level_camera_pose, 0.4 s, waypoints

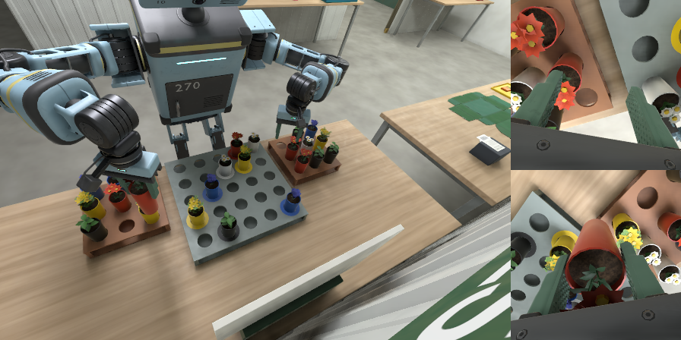R -224 475 316, 0 100 1, -99 0 14, 50. L 181 568 660, 0 100 1, -99 0 14, 67. Base. Camera 708, 8 76 65, 99 -10 0
R444619329500600501401500514050 L545642415500600501401500514067 B500500500

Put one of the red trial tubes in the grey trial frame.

R466624325500600500401500514046 L560645408500600500401500514067
